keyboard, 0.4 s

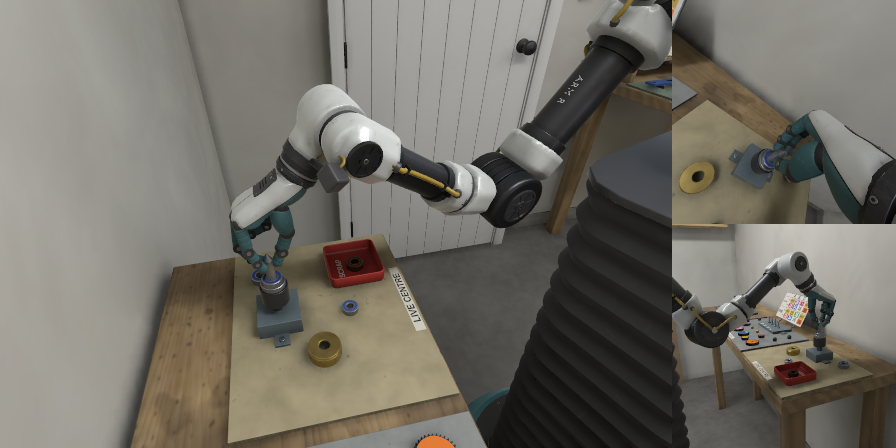R -120 361 422, -3 100 -1, -98 -3 -22, 6, tips 15 34 124, 24 54 126, 6 55 125, -10 43 56, -22 41 51. Base. Camera 492, -3 58 81, 100 5 0

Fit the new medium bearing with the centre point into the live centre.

> f10 x6
